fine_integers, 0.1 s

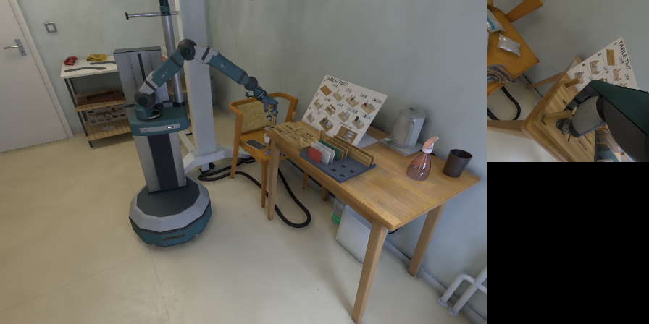R 196 672 831, 29 6 -96, -17 98 1, 5, tips 15 32 124, 16 59 125, 7 45 63. Base. Camera 1520 144 1475, -80 21 -56, 27 96 -2
19613,67240,83092,-2453,28314,494,519,1528,3200,12421,1563,5911,12547,663,4529,6287,0,0,0

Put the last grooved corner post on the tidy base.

19616,67281,82669,-2557,28273,624,0,1607,4321,12120,1755,4887,12160,659,4527,6272,0,0,0
